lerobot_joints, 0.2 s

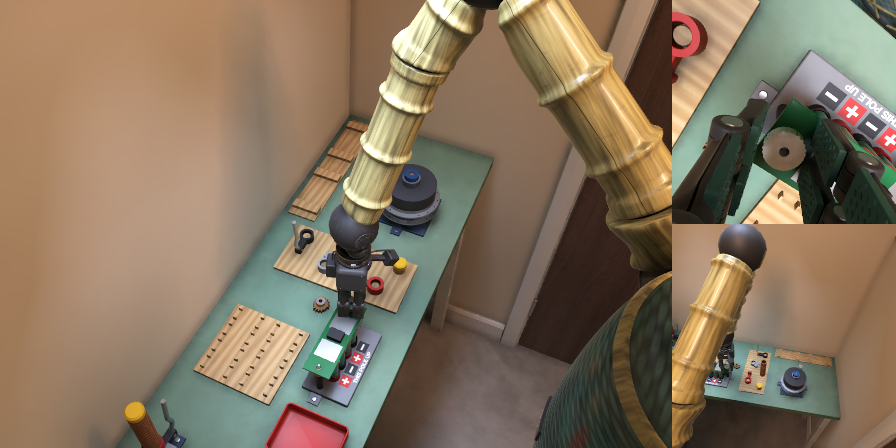R joints 135 12 11 125 -55 -19 32, 584 -194 111, 0 1 -100, -36 93 1, 33. Torso joints 730. Base. Camera 280 463 1195, 30 -58 -76, -89 -45 0
{"j1.pos": 134.6, "j2.pos": 11.6, "j3.pos": 10.6, "j4.pos": 124.9, "j5.pos": -55.0, "j6.pos": -18.5, "j7.pos": 32.1, "grip.pos": 30, "t1.pos": 730.3, "forward.pos": 0.0, "left.pos": 0.0, "turn_left.pos": 0.0}

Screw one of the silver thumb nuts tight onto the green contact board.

{"j1.pos": 133.7, "j2.pos": 15.5, "j3.pos": 13.6, "j4.pos": 124.9, "j5.pos": -63.4, "j6.pos": -22.9, "j7.pos": 13.7, "grip.pos": 30, "t1.pos": 730.3, "forward.pos": 0.0, "left.pos": 0.0, "turn_left.pos": 0.0}
